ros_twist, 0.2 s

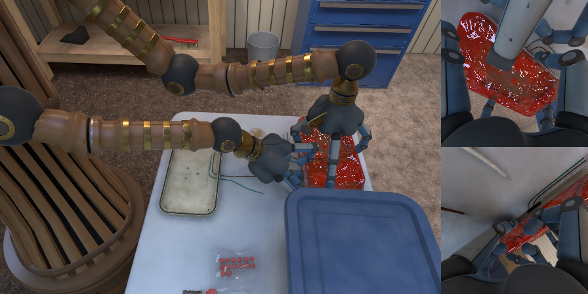R 629 581 16, 40 62 -68, 37 57 74, 17, tips 0 -2 179, 34 0 132, 0 34 132, -34 0 132. L 634 673 58, 2 1 -100, -75 -66 -2, 139, tips 0 68 179, 136 -2 166, -8 -91 177, -137 2 165. Camera 865 117 707, -50 40 -77, 64 77 -2

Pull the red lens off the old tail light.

right_twist: {linear: {x: -0.022, y: -0.021, z: 0.000}, angular: {x: 0.00, y: 0.00, z: 0.00}}
right_gripper: {position: 0.015}
right_thumb: {thumb_x: 0.000, thumb_y: 0.000, thumb_z: 0.000}
right_index: {index_x: 0.000, index_y: 0.000, index_z: 0.000}
right_middle: {middle_x: 0.000, middle_y: 0.000, middle_z: 0.000}
right_ring: {ring_x: 0.000, ring_y: 0.000, ring_z: 0.000}
left_twist: {linear: {x: 0.014, y: 0.016, z: -0.007}, angular: {x: -0.08, y: 0.11, z: 0.05}}
left_gripper: {position: 0.124}
left_thumb: {thumb_x: 0.000, thumb_y: 0.000, thumb_z: 0.000}
left_index: {index_x: 0.000, index_y: 0.000, index_z: 0.000}
left_middle: {middle_x: 0.000, middle_y: 0.000, middle_z: 0.000}
left_ring: {ring_x: 0.000, ring_y: 0.000, ring_z: 0.000}
